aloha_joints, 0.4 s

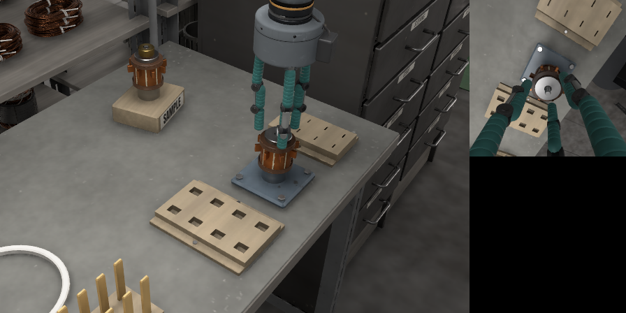R joints -9 -5 29 105 -14 54 -156, 564 108 115, -1 0 -100, -41 -91 0, 54. Torso joints 736. Camera 247 849 689, 37 -69 -62, -86 -50 4
[-0.153, -0.084, 0.502, 1.839, -0.249, 0.943, -2.730, 0.42, 0.736]

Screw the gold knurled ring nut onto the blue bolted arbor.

[-0.107, -0.055, 0.461, 1.771, -0.287, 1.070, -2.720, 0.34, 0.735]
